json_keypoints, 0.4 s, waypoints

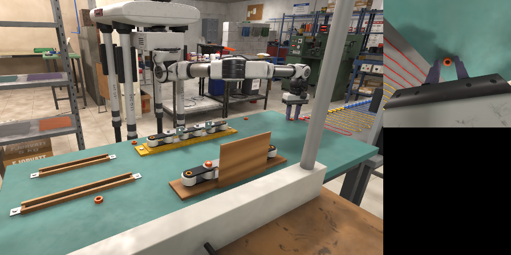R 658 459 15, 0 1 -100, -44 -90 -1, 34. Base. Camera 1245 -577 399, -75 54 -38, 58 81 2
{"arm": {"points": [657.3, 458.6, 134.8, 669.5, 483.4, 15.0, 646.0, 435.3, 14.6]}, "base": [0.0, 0.0, 0.000]}

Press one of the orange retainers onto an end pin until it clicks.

{"arm": {"points": [657.2, 457.7, 134.9, 662.0, 467.5, 15.0, 653.2, 449.5, 14.8]}, "base": [0.0, 0.1, 0.000]}
